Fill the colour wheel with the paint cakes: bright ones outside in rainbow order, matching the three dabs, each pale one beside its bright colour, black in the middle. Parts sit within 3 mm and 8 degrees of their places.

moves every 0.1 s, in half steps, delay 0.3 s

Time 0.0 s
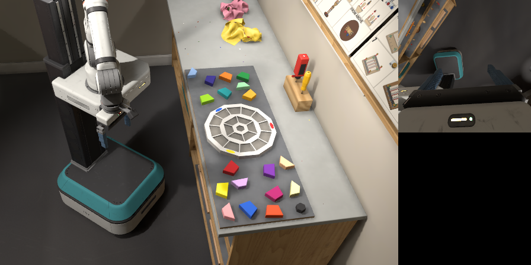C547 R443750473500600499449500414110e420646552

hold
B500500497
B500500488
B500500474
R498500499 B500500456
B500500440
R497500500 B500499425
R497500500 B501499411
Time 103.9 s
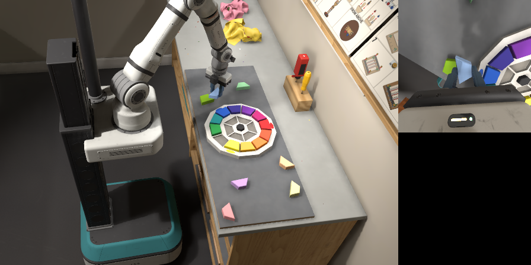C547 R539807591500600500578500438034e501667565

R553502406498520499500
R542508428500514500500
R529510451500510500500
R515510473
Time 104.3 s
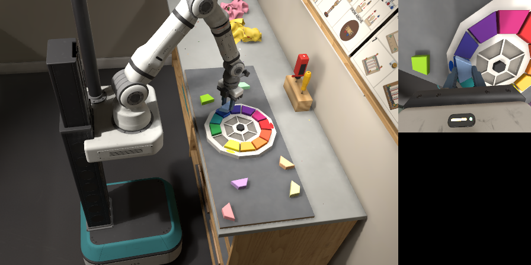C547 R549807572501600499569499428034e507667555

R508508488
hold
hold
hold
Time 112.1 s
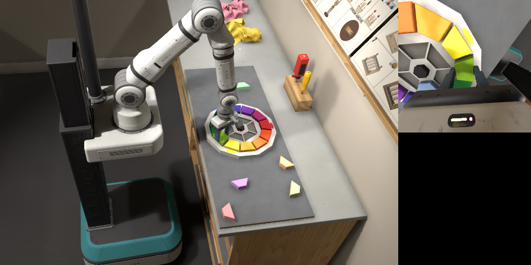C547 R541815535501600499424500435044e515668533

hold
hold
hold
hold
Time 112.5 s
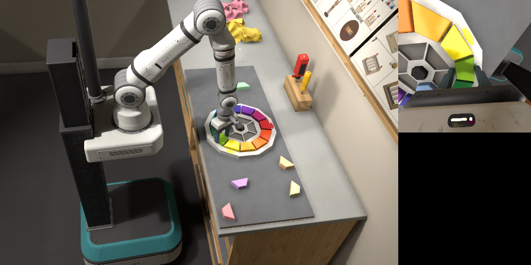C547 R541817535500600499424500435050e515668533

hold
R500482500
R500468497
R499464480500504500500
R501474456500506500500
R504482422500512500500
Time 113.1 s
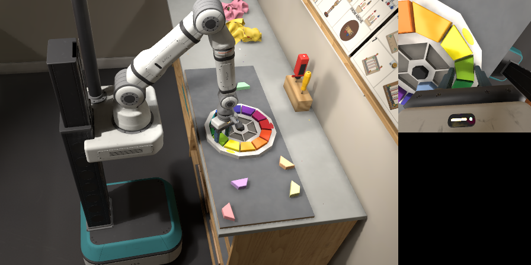C547 R541814535500600499424500435050e513666533

R504490395500516500500
R504494376500518500500
R505498369500520500500
R506498365500520500500
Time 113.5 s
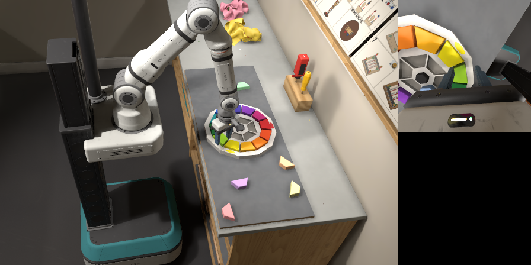C547 R541809521500600499419500441050e509663523

R506498365498520499500
R506498365497520500500
R506500365497520500500
R507500363500520500500
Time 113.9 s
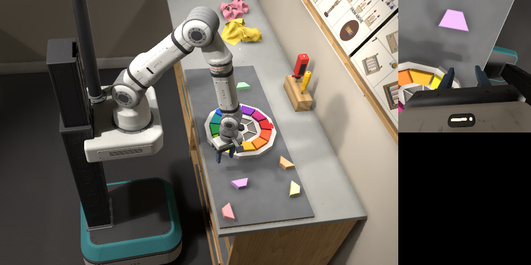C547 R542809497500600500413500451050e508664510

R506500365500520500500
R505502372498518499500
R505506385497516500500
R504512410497514500500
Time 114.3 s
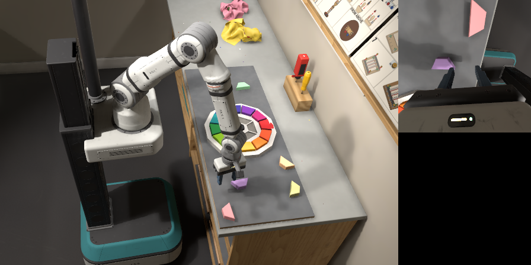C547 R543809466500600500406500465050e505668490

R504516437499510502500
R503516466
R502514486
R500508497498500499500
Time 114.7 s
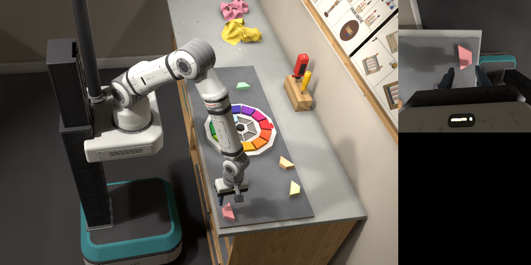C547 R544811448500600499403500475050e505674480

hold
hold
R500516497
R501532496500502500500
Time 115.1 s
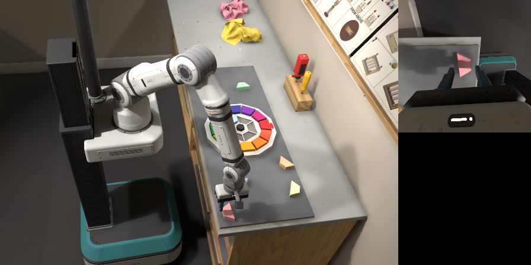C547 R544813446500600499403500475050e505675478

R501534496
R501524498500500500460
R500512500500500500460
R499506502500500500460
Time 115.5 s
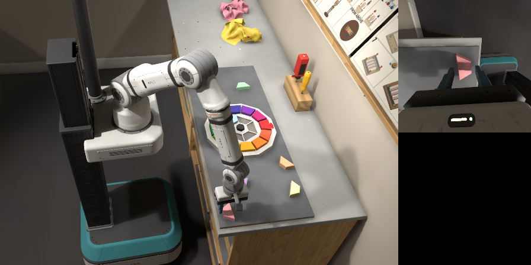C547 R544818445500600499403500476050e507679476

hold
R499500502500500500460
R500500500
hold
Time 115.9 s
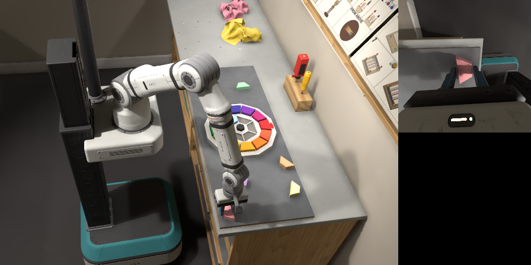C547 R544819445500600499403500476035e508680476

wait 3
R500482500
R500462503
R504442520
R512436545
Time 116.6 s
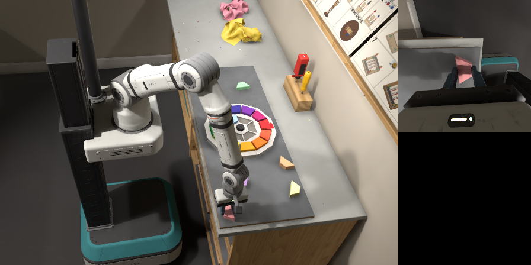C547 R544818445500600499403500476034e508679476

R522450575
R528470601500502500500
R532488618
R533496624500502500500
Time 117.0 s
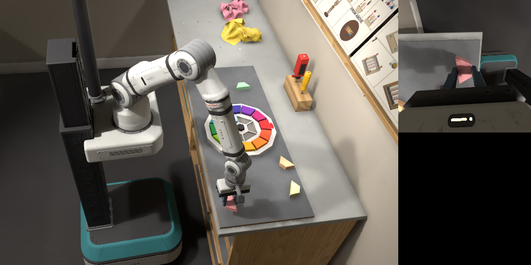C547 R546807453501600499403500476034e505671484

R534500625
R535502628503502500500
R536500626503504500500
R535500628
